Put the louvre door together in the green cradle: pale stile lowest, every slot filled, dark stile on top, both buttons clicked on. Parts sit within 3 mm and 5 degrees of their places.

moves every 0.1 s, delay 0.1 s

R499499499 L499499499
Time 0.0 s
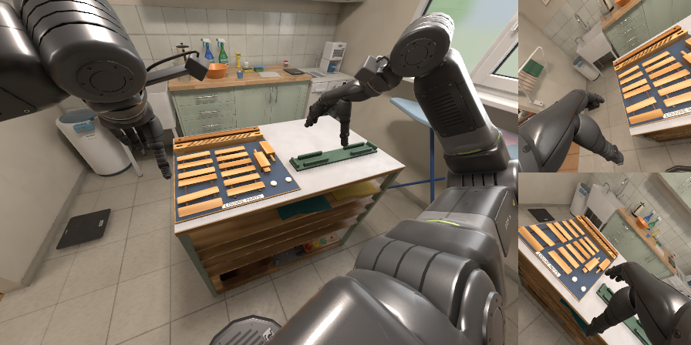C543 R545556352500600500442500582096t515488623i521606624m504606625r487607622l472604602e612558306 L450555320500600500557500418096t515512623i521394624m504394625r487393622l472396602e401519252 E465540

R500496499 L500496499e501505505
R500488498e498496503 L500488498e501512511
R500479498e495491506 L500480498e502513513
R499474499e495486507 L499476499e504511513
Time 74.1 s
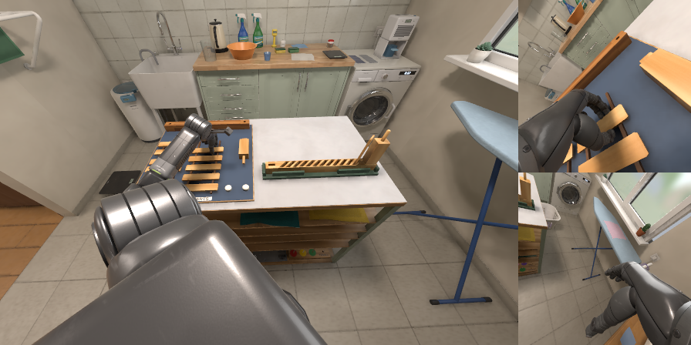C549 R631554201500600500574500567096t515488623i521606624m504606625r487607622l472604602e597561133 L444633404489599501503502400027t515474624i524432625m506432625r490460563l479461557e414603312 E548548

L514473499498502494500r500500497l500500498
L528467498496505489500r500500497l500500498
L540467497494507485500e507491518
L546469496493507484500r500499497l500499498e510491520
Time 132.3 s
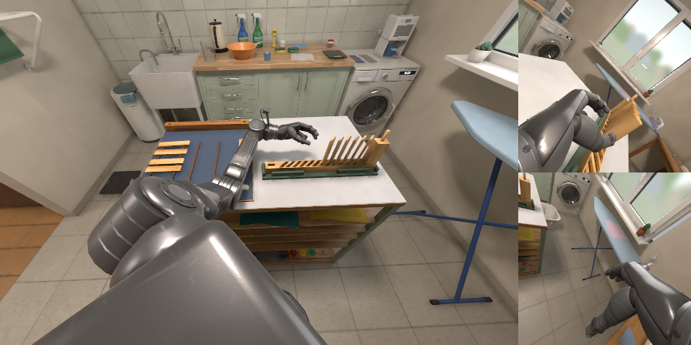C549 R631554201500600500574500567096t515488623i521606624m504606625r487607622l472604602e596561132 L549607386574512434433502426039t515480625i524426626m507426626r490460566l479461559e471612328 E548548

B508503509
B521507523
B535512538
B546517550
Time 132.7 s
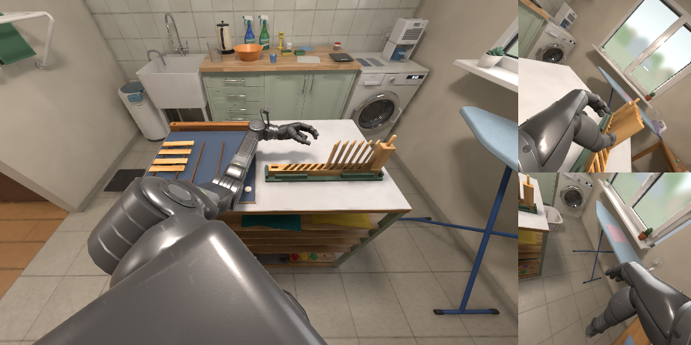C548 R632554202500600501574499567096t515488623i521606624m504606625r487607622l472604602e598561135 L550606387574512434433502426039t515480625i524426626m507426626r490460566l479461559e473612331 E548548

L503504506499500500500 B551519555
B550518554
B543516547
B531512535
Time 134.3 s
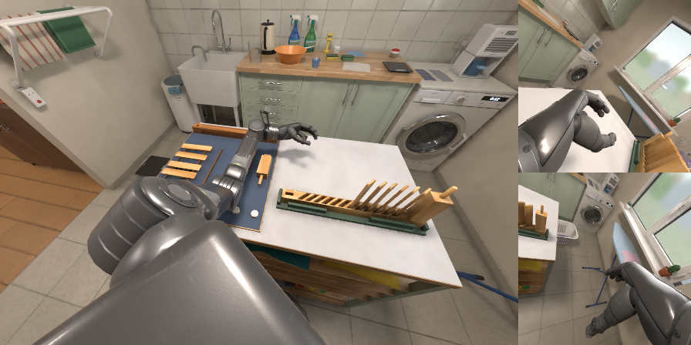C549 R631554201500600500574500567096t515488623i521606624m504606625r487607622l472604602e597561133 L548607387574511434434502425039t515480625i524426626m507426626r490460566l479461559e470613328 E548548

E456500
E451500
E464500
hold
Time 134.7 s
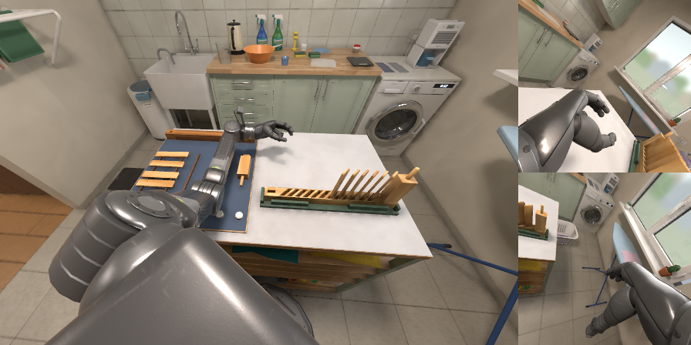C549 R634554225500600500561500579096t515488623i521606624m504606625r487607622l472604602e612561152 L520607393585511448448502415039t515480625i524426626m507426626r490460566l479461559e453613321 E537548

hold
hold
hold
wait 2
L499489507500502501500
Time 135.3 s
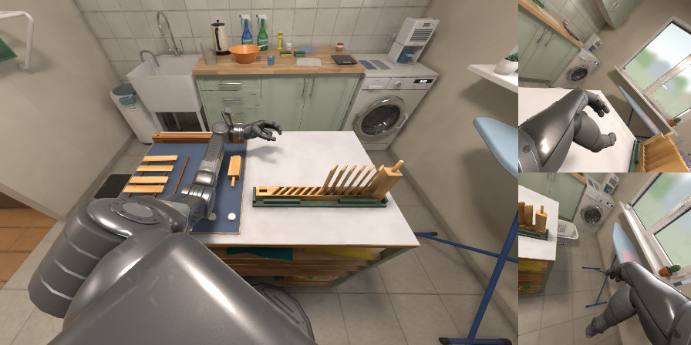C549 R634554229500600500559500581096t515488623i521606624m504606625r487607622l472604602e614561155 L515607393586511451450502413039t515480625i524426626m507426626r490460566l479461559e451612320 E536548

L497476512500505503500
L493459513501508506500
L489449509502509510500
L485443496504504514500
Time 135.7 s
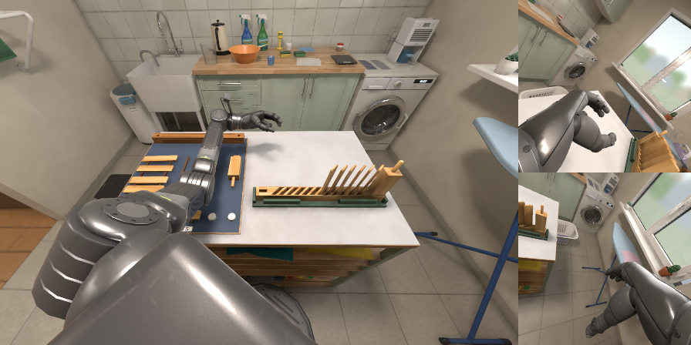C549 R634554229500600500559500581096t515488623i521606624m504606625r487607622l472604602e614561155 L513593397580518443442498418039t515480625i524426626m507426626r490460566l479461559e450602330 E536548

L484443484504497516500
L485442481505492516500
L488443487505490513500
L492453495504491509500
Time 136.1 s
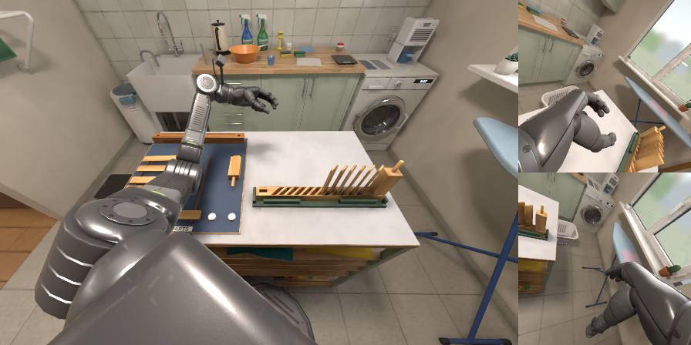C549 R634554229500600500559500581096t515488623i521606624m504606625r487607622l472604602e614561155 L508571392578539451450492414039t515480625i524426626m507426626r490460566l479461559e440596333 E536548

L495467500502494505500
L498483502501497502500
hold
hold
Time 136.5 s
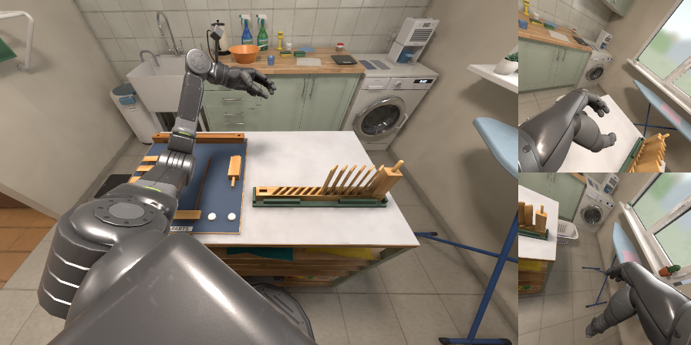C549 R634554229500600500559500581096t515488623i521606624m504606625r487607622l472604602e614561155 L506563392579544457456492411039t515480625i524426626m507426626r490460566l479461559e438592335 E536548

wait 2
L499499500500500501500
L496499500502500502500
L492498501505501503500e488494500
L487499501508502505500e481490500
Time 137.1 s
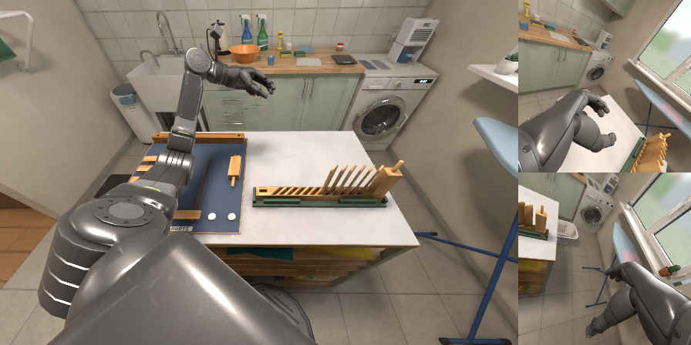C549 R634554229500600500559500581096t515488623i521606624m504606625r487607622l472604602e614561155 L505563392578546458456493411039t515480625i524426626m507426626r490460566l479461559e438591335 E536548

L483498502511502507500e475486499
L479498502513502509500e470482498
L476499502515503511500e466478496
L472500501516504513500e463474494
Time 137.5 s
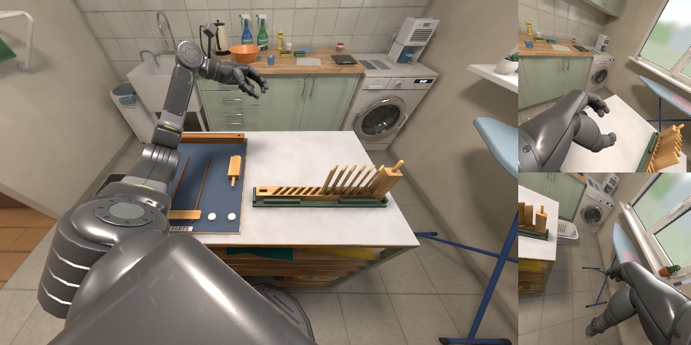C549 R634554229500600500559500581096t515488623i521606624m504606625r487607622l472604602e614561155 L497563393570562465453504412039t515480625i524426626m507426626r490460566l479461559e425584334 E536548

L468500501517504515500e460470491
L464501501517504516500e458466488
L461502500516505517500e459462485
L458502500515505518500e460458481
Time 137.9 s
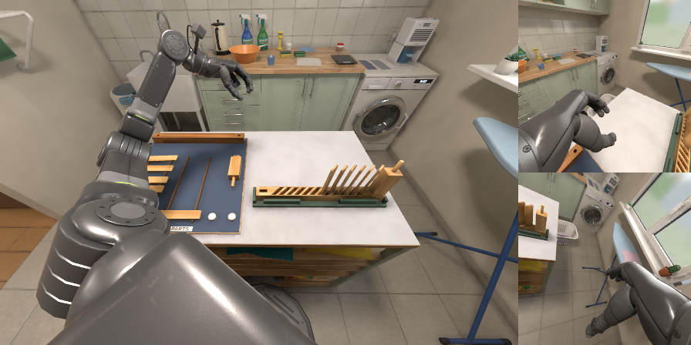C549 R634554229500600500559500581096t515488623i521606624m504606625r487607622l472604602e614561155 L482565394552582478445513417039t515480625i524426626m507426626r490460566l479461559e409571330 E536548

L455501499514505518500e463457478
L453501498513505518500e466457475
L451501497512504518500e469456472
L450500496510503518500e473456470
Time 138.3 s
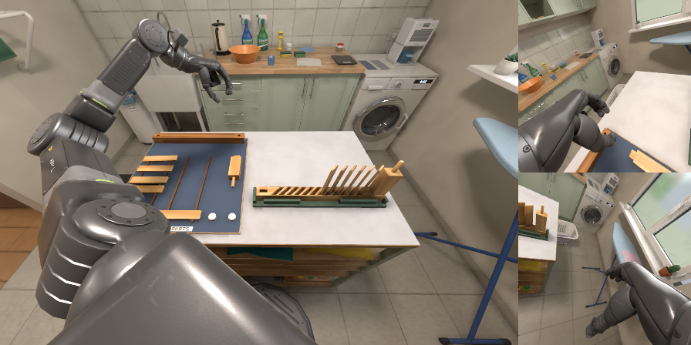C549 R634554229500600500559500581096t515488623i521606624m504606625r487607622l472604602e615561155 L463566394529595492437513423039t515480625i524426626m507426626r490460566l479461559e395553320 E536548

L451498495509503517500e479459471
L453496494508502515500e483460470
L455496493506502514500e487464471
L460496493505501512500e491468474
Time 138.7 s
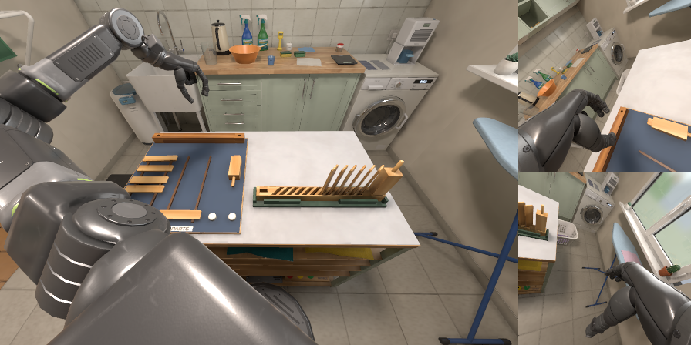C549 R634554229500600500559500581096t515488623i521606624m504606625r487607622l472604602e615561155 L443565392508600502432507427039t515480625i524426626m507426626r490460566l479461559e388537308 E536548

L465495493504501511500e494472477
L471494494503500509500e496477480
L477495495502500507500e497483483
L485497496502500505500e498488488
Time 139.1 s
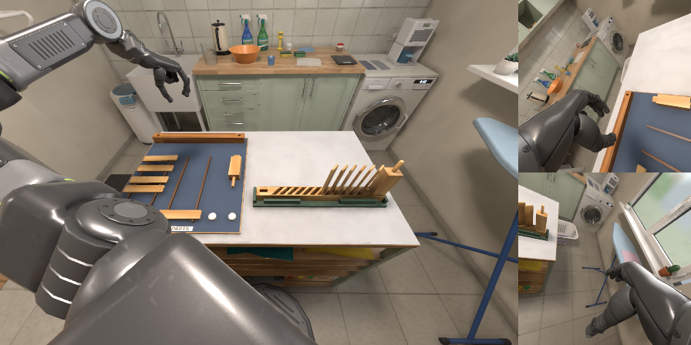C549 R634554229500600500559500581096t515488623i521606624m504606625r487607622l472604602e615561155 L430563390496600507431502427039t515480625i524426626m507426626r490460566l479461559e386528300 E536548

L492498498e499493494
hold
hold
hold
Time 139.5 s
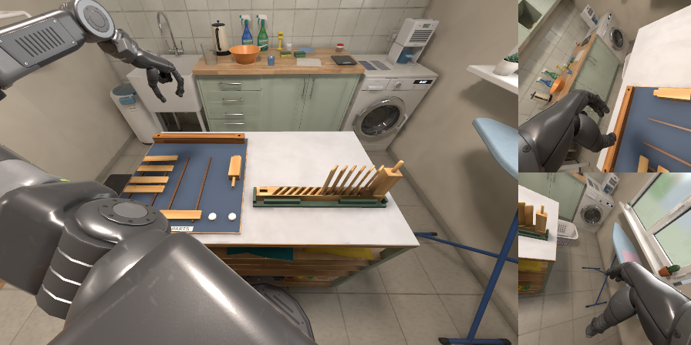C549 R634554229500600500559500581096t515488623i521606624m504606625r487607622l472604602e615561155 L427563389493599508431501427039t515480625i524426626m507426626r490460566l479461559e386526298 E536548

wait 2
L502499501
L503499501
hold
L502500501
